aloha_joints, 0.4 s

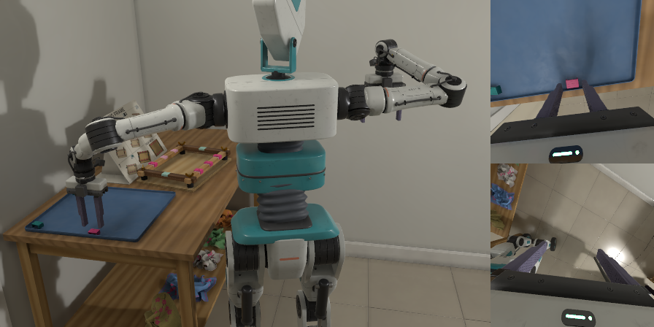R joints 52 93 -29 119 -76 109 -151, 310 -429 1077, 0 0 -100, 0 -100 0, 128. L joints 91 123 -118 97 86 -64 -43, 136 641 810, 0 0 -100, -33 -95 0, 50. Torso joints 390. Base. Camera -1405 240 1623, 92 -8 -38, -10 -99 -3
[1.593, 2.140, -2.052, 1.695, 1.495, -1.108, -0.756, 0.39, 0.901, 1.627, -0.499, 2.083, -1.333, 1.901, -2.627, 1.00, 0.390, 0.000, 0.000, 0.000]

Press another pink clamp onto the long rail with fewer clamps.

[1.605, 2.112, -2.119, 1.668, 1.494, -1.051, -0.751, 0.39, 0.901, 1.628, -0.499, 2.083, -1.333, 1.900, -2.627, 1.00, 0.390, 0.000, 0.000, 0.000]
